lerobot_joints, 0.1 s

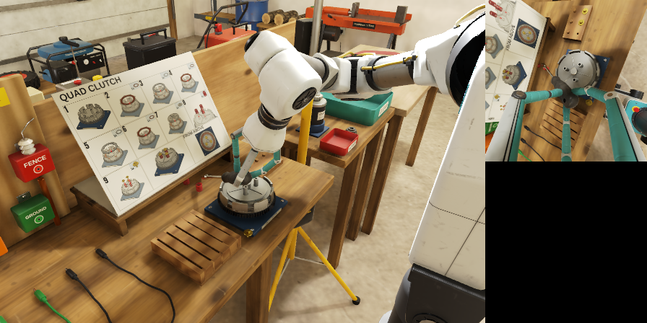R joints 57 38 -62 133 -136 116 89, 427 -117 136, 44 -15 -89, -85 24 -46, 22, tips 0 -15 197, 15 10 198, -16 10 199. Torso joints 431. Base. Camera 59 414 591, 48 -69 -54, -82 -57 0
{"j1.pos": 56.9, "j2.pos": 37.9, "j3.pos": -61.6, "j4.pos": 133.5, "j5.pos": -135.8, "j6.pos": 116.1, "j7.pos": 89.3, "grip.pos": 13, "thumb_x.pos": 0.0, "thumb_y.pos": -14.7, "thumb_z.pos": 197.1, "index_x.pos": 15.3, "index_y.pos": 9.8, "index_z.pos": 198.2, "middle_x.pos": -16.2, "middle_y.pos": 10.3, "middle_z.pos": 198.7, "t1.pos": 430.7, "forward.pos": 0.0, "left.pos": 0.0, "turn_left.pos": 0.0}

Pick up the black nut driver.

{"j1.pos": 62.0, "j2.pos": 31.9, "j3.pos": -72.6, "j4.pos": 132.0, "j5.pos": -140.1, "j6.pos": 117.2, "j7.pos": 100.8, "grip.pos": 16, "thumb_x.pos": 0.0, "thumb_y.pos": 9.2, "thumb_z.pos": 188.1, "index_x.pos": -25.7, "index_y.pos": -9.2, "index_z.pos": 177.2, "middle_x.pos": 23.6, "middle_y.pos": -9.0, "middle_z.pos": 178.7, "t1.pos": 430.7, "forward.pos": -0.1, "left.pos": 0.0, "turn_left.pos": 0.0}
